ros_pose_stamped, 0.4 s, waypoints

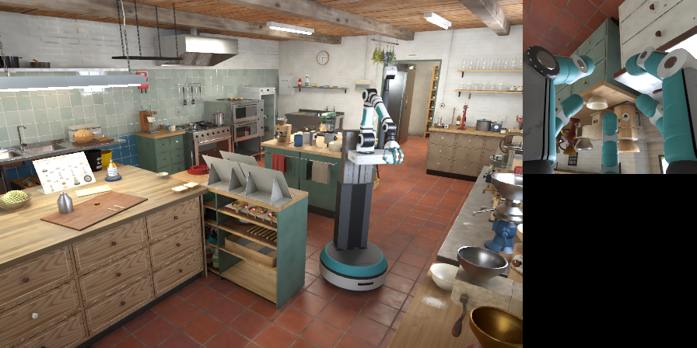R 520 2 359, 45 -2 -89, 74 56 37, 59, tips 0 -38 147, 36 -11 147, 22 30 147, -22 31 147, -36 -12 147. Base. Camera 2644 -1175 975, -95 11 -30, 12 99 0
pose: {position: {x: 0.5202, y: 0.0016, z: 0.3589}, orientation: {x: 0.458, y: 0.858, z: 0.101, w: 0.210}}
gripper: {position: 0.0589}
thumb: {thumb_x: 0.0000, thumb_y: -0.0376, thumb_z: 0.1465}
index: {index_x: 0.0358, index_y: -0.0114, index_z: 0.1466}
middle: {middle_x: 0.0220, middle_y: 0.0301, middle_z: 0.1468}
ring: {ring_x: -0.0218, ring_y: 0.0305, ring_z: 0.1467}
little: {little_x: -0.0359, little_y: -0.0119, little_z: 0.1465}
base: {forward: 0.0000, left: 0.0000, turn_left: 0.000}

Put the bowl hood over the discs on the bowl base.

pose: {position: {x: 0.5204, y: 0.0014, z: 0.3588}, orientation: {x: 0.458, y: 0.858, z: 0.101, w: 0.210}}
gripper: {position: 0.0585}
thumb: {thumb_x: 0.0000, thumb_y: -0.0377, thumb_z: 0.1465}
index: {index_x: 0.0359, index_y: -0.0113, index_z: 0.1465}
middle: {middle_x: 0.0221, middle_y: 0.0302, middle_z: 0.1468}
ring: {ring_x: -0.0218, ring_y: 0.0299, ring_z: 0.1466}
little: {little_x: -0.0359, little_y: -0.0120, little_z: 0.1465}
base: {forward: 0.0903, left: 0.0030, turn_left: -0.130}
